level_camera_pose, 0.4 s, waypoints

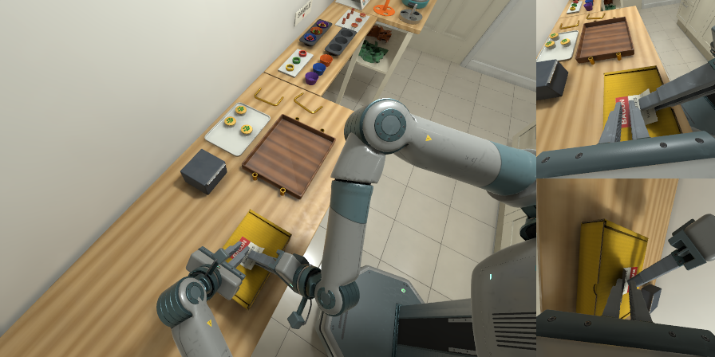R -9 707 155, -65 64 41, -55 -77 33, 15. L -50 712 181, 36 74 57, 85 0 -53, 16. Base. Camera 810, 3 86 51, 100 -4 0
R498677289435564541445423533015 L488678295536574557585500447016 B500500500

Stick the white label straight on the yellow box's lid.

R507674283 L488676295535574557585500448016
